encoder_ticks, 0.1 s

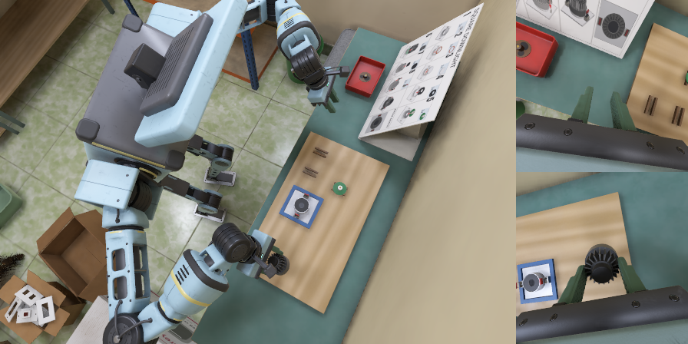R joints 121 72 -81 132 -111 86 -107, 483 -329 117, 46 -8 -88, -23 -97 -3, 50. L joints 112 47 -73 116 -118 86 59, 568 202 107, 49 -5 -87, -11 -99 -1, 30. Torso joints 329. Base. Camera 530 -347 1025, -16 28 -95, 97 22 -10
3425,2870,1130,3547,783,3030,826,50,3328,2588,1214,3364,710,3031,2714,30,329,0,0,2048

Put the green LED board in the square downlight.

3425,2871,1130,3547,783,3030,825,40,3329,2531,1215,3378,707,3044,2724,32,329,0,0,2048
